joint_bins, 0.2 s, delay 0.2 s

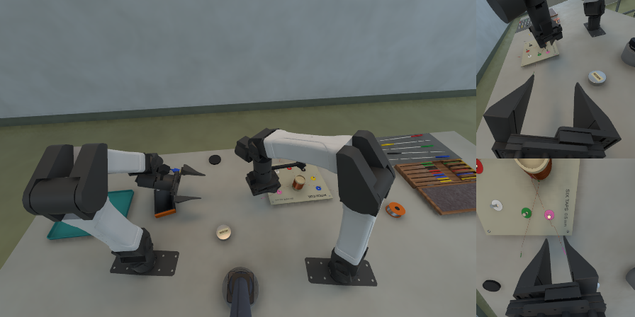R joints 47 17 98 68 94 -65, 311 -112 68, 1 -10 -99, -93 -36 3, 28. L joints -6 -1 141 45 19 58, 265 146 129, 6 -94 -33, -90 9 -42, 75. Camera -81 3 645, 68 3 -73, 4 -100 0

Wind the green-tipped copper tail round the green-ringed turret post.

121 165 83 146 133 167 93 128 128 128 128 128 128 255
